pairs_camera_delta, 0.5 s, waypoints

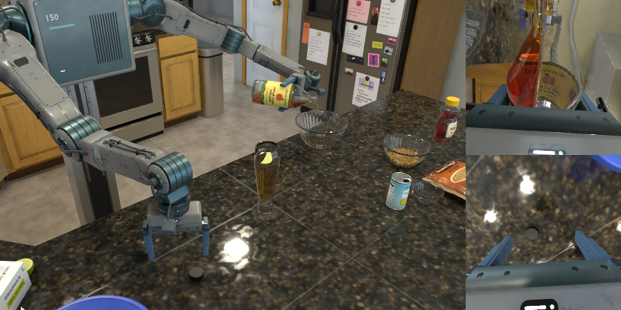R -122 215 918, 1 86 51, -99 6 -10, 110. L 185 -215 1519, -61 43 -67, 1 -84 -54, 88. Camera 771, -1 -86 -51

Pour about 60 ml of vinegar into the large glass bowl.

R: position x=-1 y=-1 z=+0 rotation rx=+0.1 ry=+0.0 rz=-0.6 grip=+1 | L: position x=-4 y=+2 z=+1 rotation rx=-1.9 ry=+3.4 rz=-5.8 grip=-10
